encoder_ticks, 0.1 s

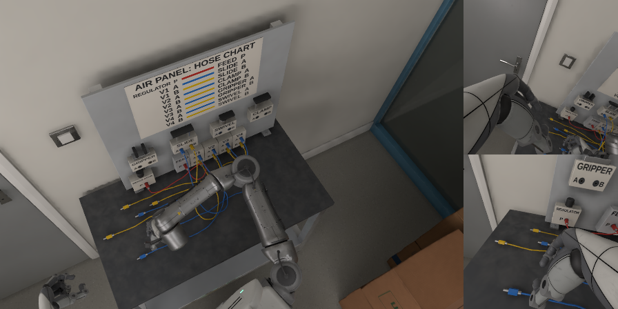R joints 97 44 -73 113 -113 82 -55, 549 33 115, 6 42 -90, 91 -39 -12, 13, tips 16 30 122, 18 71 123, 7 47 80, -11 43 71. L joints 99 110 -61 108 -53 60 -115, 463 279 448, 15 -80 -59, -97 -24 8, 13, tips 16 -30 122, 18 -72 123, 7 -47 80, -11 -43 71. Torso joints 526. Base. Camera 10 137 1598, 36 -35 -87, -66 -75 2
3147,2547,1216,3334,759,2984,1420,13,16,30,122,18,71,123,7,47,80,-11,43,71,3177,3301,1352,3281,1446,2731,734,13,16,-30,122,18,-72,123,7,-47,80,-11,-43,71,526,0,0,2048

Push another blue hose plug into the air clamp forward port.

3133,2496,1177,3334,690,2965,1392,13,16,30,122,18,72,123,6,47,80,-11,43,70,3177,3301,1352,3281,1447,2731,734,13,17,-30,123,18,-72,123,7,-47,79,-11,-44,70,526,0,0,2048
